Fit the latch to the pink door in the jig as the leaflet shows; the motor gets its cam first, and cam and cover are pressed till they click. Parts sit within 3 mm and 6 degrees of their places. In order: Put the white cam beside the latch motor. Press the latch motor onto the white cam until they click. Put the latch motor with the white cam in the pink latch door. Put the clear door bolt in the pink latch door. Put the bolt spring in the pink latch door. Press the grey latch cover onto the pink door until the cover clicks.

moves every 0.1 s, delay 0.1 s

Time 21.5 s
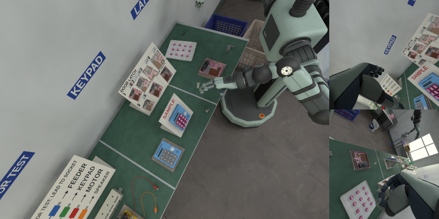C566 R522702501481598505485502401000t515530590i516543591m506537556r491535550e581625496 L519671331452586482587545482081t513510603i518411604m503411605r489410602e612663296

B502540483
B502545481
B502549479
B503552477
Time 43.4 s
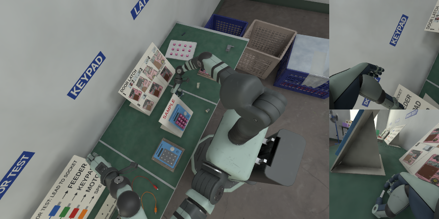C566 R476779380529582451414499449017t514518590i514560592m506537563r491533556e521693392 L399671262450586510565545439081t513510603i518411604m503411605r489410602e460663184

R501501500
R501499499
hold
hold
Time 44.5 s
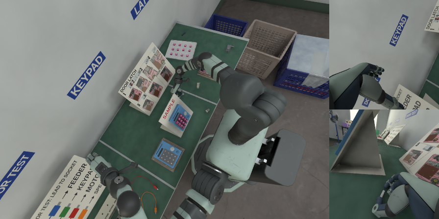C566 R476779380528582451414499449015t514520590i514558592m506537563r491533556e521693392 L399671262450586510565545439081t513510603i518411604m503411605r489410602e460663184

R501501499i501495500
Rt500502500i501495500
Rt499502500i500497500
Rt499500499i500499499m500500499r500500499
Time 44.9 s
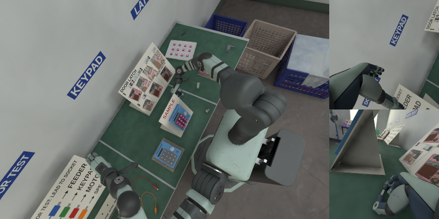C566 R475779380528582451414499449009t515523590i515552592m506537563r491533556e521693392 L399671262450586510565545439081t513510603i518411604m503411605r489410602e460663184

Rm500500497r500500498
Rt500503499i501497499r500500497
Ri500497500m500500497
Rt500502500m500500498r500500498
hold
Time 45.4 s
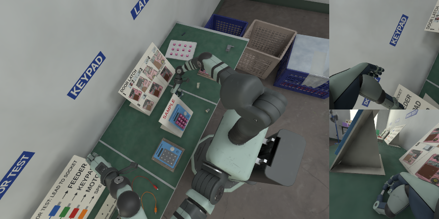C566 R475779380528582451414499449008t515524590i515552592m506537559r491533553e521693392 L399671262450586510565545439081t513510603i518411604m503411605r489410602e460663184

R502500500
Rm500500499r500501499
hold
R502497499
R502493499
R501489499
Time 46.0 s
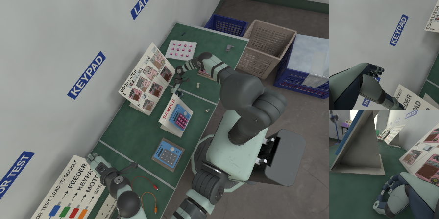C566 R476779380528582451414500449008t515524591i515552592m506537558r491534551e521693392 L399671262450586510565545439081t513510603i518411604m503411605r489410602e460663184

R501488499
R501486500
R501486500
R501491499
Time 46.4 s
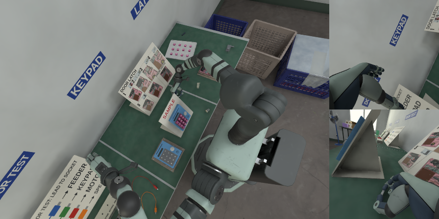C566 R476774380528582451414499449008t515524591i515552592m506537557r491534551e521688393 L399671262450586510565545439081t513510603i518411604m503411605r489410602e460663184

hold
hold
hold
R503498504505503500500
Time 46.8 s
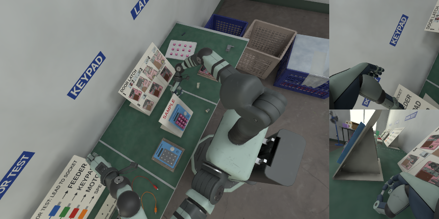C566 R476772380528582451414499449008t515524591i515552592m506537557r491534551e521685393 L399671262450586510565545439081t513510603i518411604m503411605r489410602e460663184

R504497509511506501500
R505495514517508502500
R507495517521510503500
R507495519523511503500m500500501
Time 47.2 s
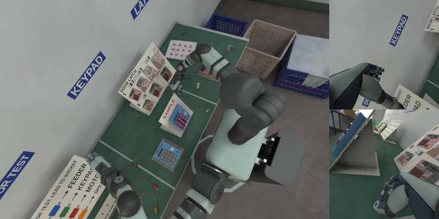C566 R477771385522591465409506459008t515524591i515552592m506537557r491534551e518675390 L399671262450586510565545439081t513510603i518411604m503411605r489410602e460663184

R508495519523511502500
R508496519522511502500r500500501
R507497519522510503500
R507499519523510502500t499500500
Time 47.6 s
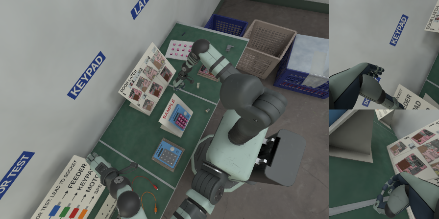C566 R480770395515599494403513478008t515524591i515552592m506537558r491534552e514659383 L399671262450586510565545439081t513510603i518411604m503411605r489410602e460663184

R506499519523511502500
R506500519522511503500
R506501518522511503500
R507503518522511502500
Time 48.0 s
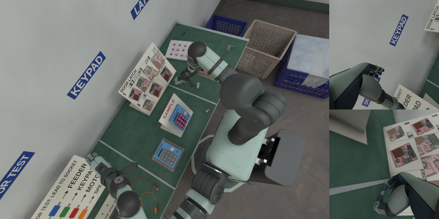C566 R482770404513596525401513499008t515523591i515551592m506537558r491534552e510654376 L399671262450586510565545439081t513510603i518411604m503411605r489410602e460663184

R507503519523511502500
R506503519523511503500
R505504518522510503500
R504503514517508502500
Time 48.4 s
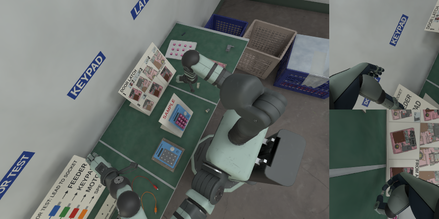C566 R484771413516583554402507518008t514523591i515551592m506537558r491534552e502658368 L399671262450586510565545439081t513510603i518411604m503411605r489410602e460663184

R503502510512506502500
R502501505507503501500
hold
R502500500
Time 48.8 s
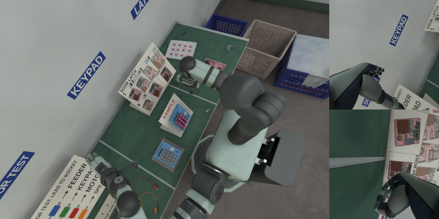C566 R485771417518574565403501525008t514523591i515551592m506537558r491534552e498665366 L399671262450586510565545439081t513510603i518411604m503411605r489410602e460663184

hold
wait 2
B497500500
B488501500
R502499500 B475503500
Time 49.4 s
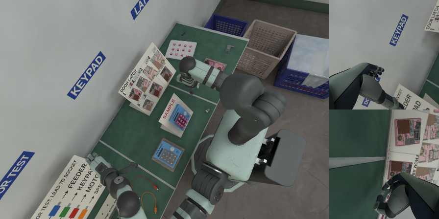C566 R485771417518574565403502525008t514523591i515551592m506537558r491534552e498665366 L399671262450586510565545439081t513510603i518411604m503411605r489410602e461663184

B462505500
B451506500
B444507500
B439507499
